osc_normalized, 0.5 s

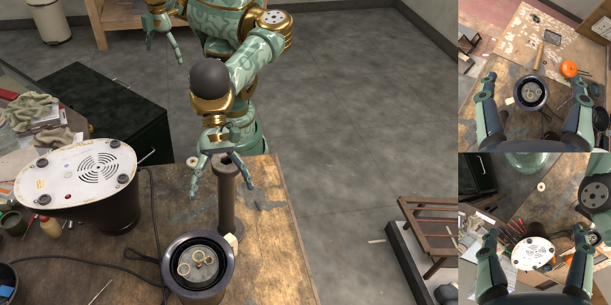R 353 58 378, 0 0 -100, 0 100 0, 83, tips 0 -50 96, 0 49 97. L 563 383 352, 50 52 -69, 83 -51 22, 83, tips 0 50 96, 0 -49 97. Camera 819 583 776, -56 -41 -72, -60 80 1

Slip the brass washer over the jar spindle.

[0.000, -0.002, 0.000, 0.000, 0.000, 0.000, -1.00, 0.000, 0.000, 0.000, 0.000, 0.000, 0.000, 0.056, -0.309, -0.096, 0.164, 0.249, -0.066, -1.00, 0.000, 0.000, 0.000, 0.000, 0.000, 0.000]
